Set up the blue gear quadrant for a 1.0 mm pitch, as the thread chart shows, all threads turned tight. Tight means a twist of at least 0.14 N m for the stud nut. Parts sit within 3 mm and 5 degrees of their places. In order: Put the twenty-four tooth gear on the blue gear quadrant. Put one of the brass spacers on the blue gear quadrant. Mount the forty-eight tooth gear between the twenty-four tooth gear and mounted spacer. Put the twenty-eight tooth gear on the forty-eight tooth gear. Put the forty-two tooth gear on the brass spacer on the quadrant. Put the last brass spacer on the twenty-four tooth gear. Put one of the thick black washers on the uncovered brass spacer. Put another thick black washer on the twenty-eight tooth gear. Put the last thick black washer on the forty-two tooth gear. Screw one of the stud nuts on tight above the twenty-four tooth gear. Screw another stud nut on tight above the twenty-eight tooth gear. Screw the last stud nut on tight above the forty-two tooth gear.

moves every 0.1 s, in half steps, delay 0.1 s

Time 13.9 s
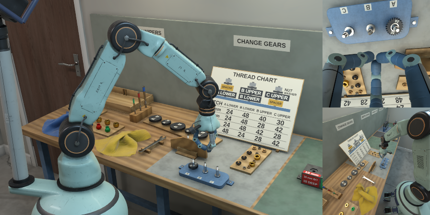C523 R534691580499600500473500596011t500484644i511506642m489506642e466578569

R605512504500528498500
R605520504500526498500m498501501
R599526503500524498500
R587528503500520498500
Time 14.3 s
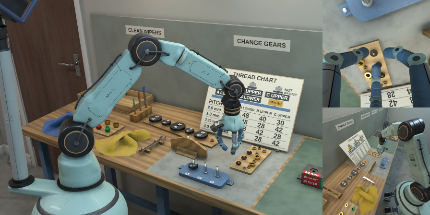C523 R557694581499600500494500600030t500477646i519512646m480511646e483593569

R571528504500516498500
R548522503500512498500
R528514501
R512506500500502498500
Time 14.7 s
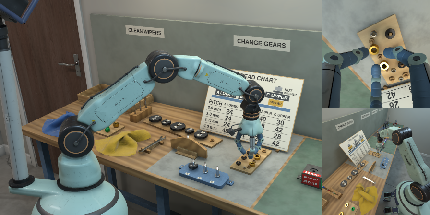C523 R570699581500600500505500600030t500477646i519512646m480512647e491604568

hold
hold
R502506500
R502516498
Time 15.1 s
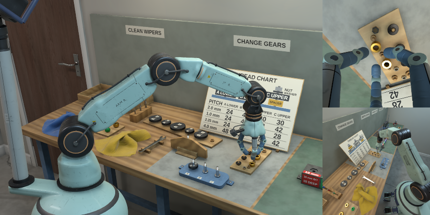C523 R571700581500600500505500600030t500477646i520512646m480511647e492605568

R500524498
R500526498502500498500
R500526500
R500526500
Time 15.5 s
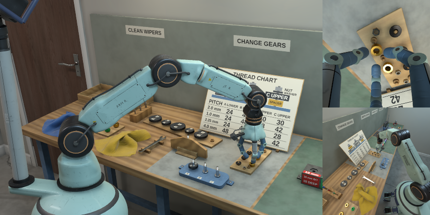C523 R572705581501600501505499600030t500477646i520512646m480511647e493607568

R500524500
R500518500t500505500i497498500m504498500
hold
R500502500500502500500t500505500m504498500
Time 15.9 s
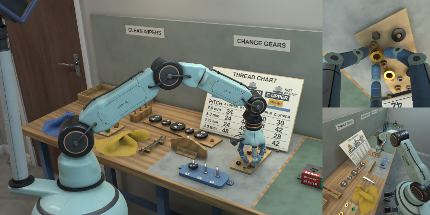C523 R572709581501600501505499600027t500479647i519511646m481511647e494609569

Rt500505500i497498500m505498500
R500500500500498500500t500501500i497498500m504498500
Ri500499500m501499500
Rt500504498i496497498m505497497
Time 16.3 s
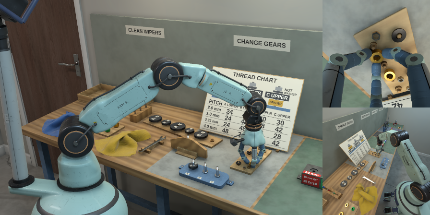C523 R572709581501600501505499600022t500482647i517510647m484509647e494609569

Rt500508496i492495495m508495495
Ri492496496
Rt500507497
R500492500i493496497
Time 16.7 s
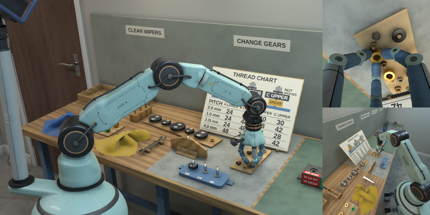C523 R572709581501600501505499600020t500483646i516510646m485509646e494609569

R500480500
R498468500500498500500
R496458497500494500500
R489450494500492500500
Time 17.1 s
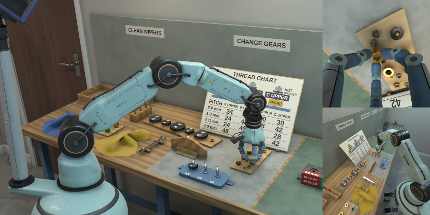C523 R571704581501600501504499600020t500483646i516510646m485509646e492605568

R480444490500488500500
R465448483500486502500
R452458476500486502500
R440468472500486502500
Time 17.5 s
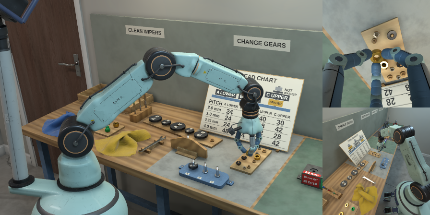C523 R565693578501600501495499600020t500483646i516510646m485509646e484595566

R429478468498484500500
R418488461498482500500
R412494458500482502500
R423498465500486502500
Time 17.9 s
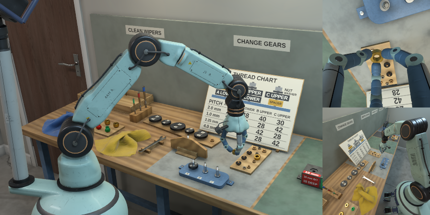C523 R549689570501600501482500598020t500483646i516510646m485509646e472581564

R436500471500490502500
R455500479500494502500
R474500487500496502500
R489500496
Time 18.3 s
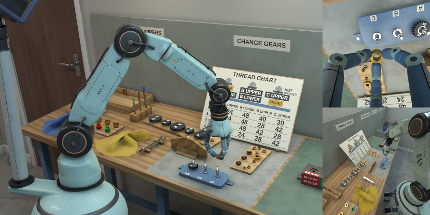C523 R537689565501600501475499597020t500483646i516510646m485509646e465576562

R496500499
hold
hold
R500510500
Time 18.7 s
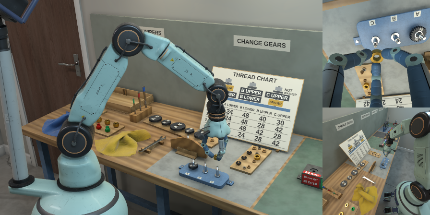C523 R536689564500600501475499597020t500483646i516510646m485509646e465576562

R502520498
R502532498
R502540498
R500536500
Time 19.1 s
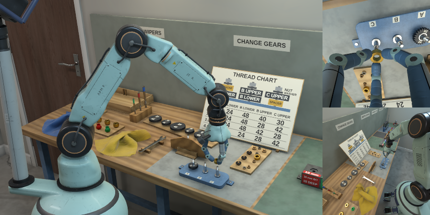C523 R536695564500600501475499597020t500483646i516510646m485509646e468578562

R500528500
R500524500
R500526500
R500524500
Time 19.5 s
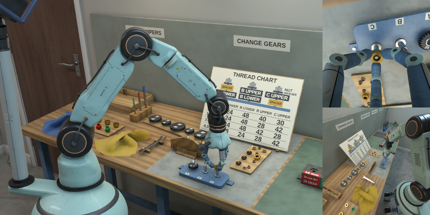C523 R536702564500600500475499597020t500483646i516510646m485509646e471581563

R500522500
R500522500
R500518500
R500510500i492495496m507496497
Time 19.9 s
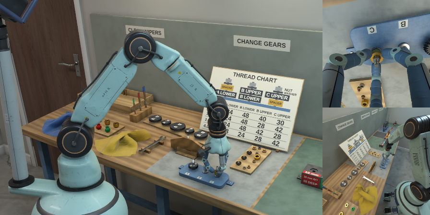C523 R536706564500600500475499597020t500483646i516509646m485509646e474583563

hold
hold
Rt500505498i494496497m505497497
R500500500500502500500t500502499i498499499m502499499
Rt500499500i501501500m499500500
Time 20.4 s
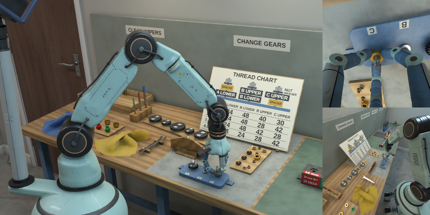C523 R536706564500600501475499597020t500483646i516509646m485509646e474583563

R500498500500498500500t500497500i502501500m498501500
R500490500i502501500
R500476500t500500499i501500500
R500452500t500493500i507504500m493504500
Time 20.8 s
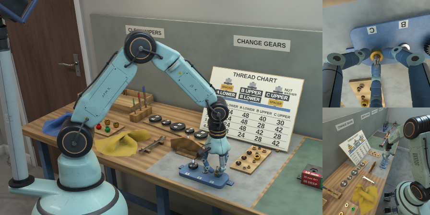C523 R536704564500600501475499597025t500480646i518511646m483510646e472582563

R500434502500502500500t500480500i517510500m483510500
R498428508t500472501i523514501m476514501
R495432517498504500500t500478500
R487442534i511506500m488507500
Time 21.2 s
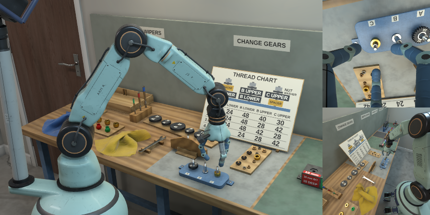C523 R535689566500600500476500597073t500455647i538522647m462522647e464576563

R482454549500498500500
R479468565500494500500
R474476580500494502500
R469488598502492502500
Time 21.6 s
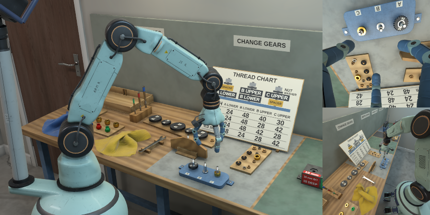C523 R531681580500600499474501596082t500451646i542524647m458524647e458572567

R462496609502492500500
R458500618500492500500
R458500622500492500500
R460500623502494500500
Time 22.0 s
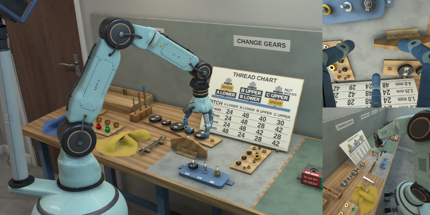C523 R522680605500600499468501595082t500451646i542524647m458524647e453573576

R460500623502496500500
R458502622502496500500
R458502620502496500500
R460502619502496500500
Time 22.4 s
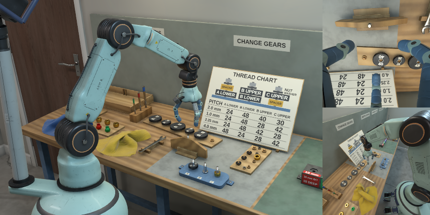C523 R513680632501600499465501594082t500451646i542524647m457524647e452577586

R463502613
R465510603502498500500
R468518591
R474530579
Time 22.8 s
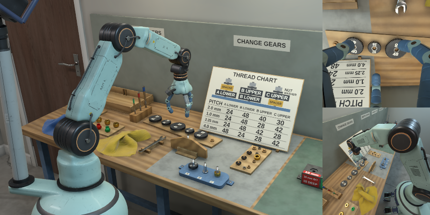C523 R505682655500600499463501593082t500451646i542524647m457524647e452583597

R479542567
R483552554
R486554540502502500500
R491544525
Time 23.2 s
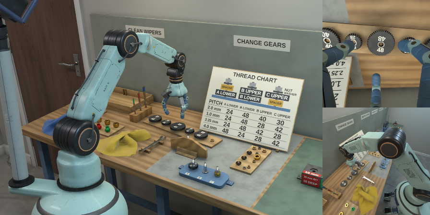C523 R501693668500600500464500593082t500451646i542524647m457524647e454592606

R495530513500502500500
R499514504
hold
hold
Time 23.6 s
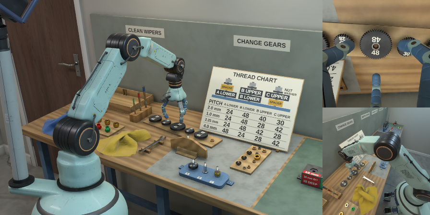C523 R501697670500600500465500594082t500451646i542524647m457524647e454594608

hold
hold
R500510500
R500520500
R500528500
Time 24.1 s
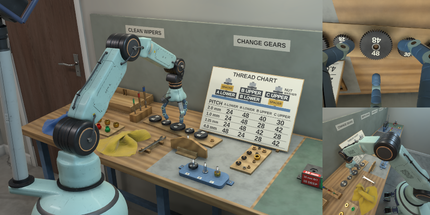C523 R501699670500600500465500594082t500451646i542524647m457524647e455595609

R500532500
R500532500
R498530498
R498524500
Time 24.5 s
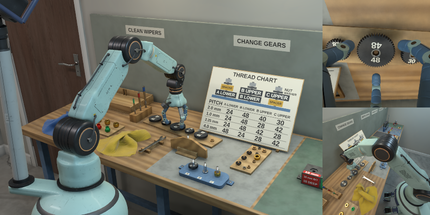C523 R501706669500600500465500594082t500451646i542524647m457524647e456598610

R500520500t500506500i495497500m505497500
R500512500502500500500t500502500i497499500m503499500
Rt500508499i490494499m510494499
Rt500505500i496498500m504497500
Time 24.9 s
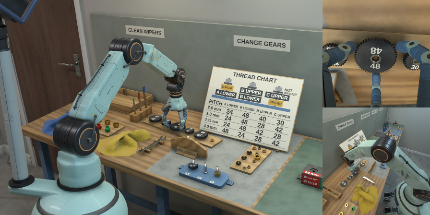C523 R501709669500600500465500594074t500455646i538522647m461522647e457599611

Rt500501500i496497500m501500500
Rt500505500i493496499m507496499
Rt500512498i484491496m516491496
Rt500518496i478487493m523487493
hold
R500498500
R500490500
R500478500
